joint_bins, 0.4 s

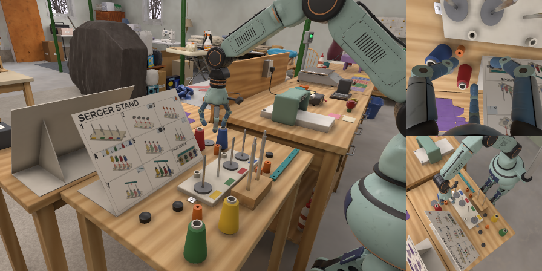R joints -6 36 83 0 53 -64, 560 60 145, 0 1 -100, 35 94 1, 66, tips 0 -41 147, 36 20 146, -35 20 146. Torso joints 280. Camera 38 811 505, 55 -73 -41, -78 -62 5

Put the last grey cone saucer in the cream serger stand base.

147 161 59 130 164 90 121 128 128 128 128 128 128 127 129 128 128
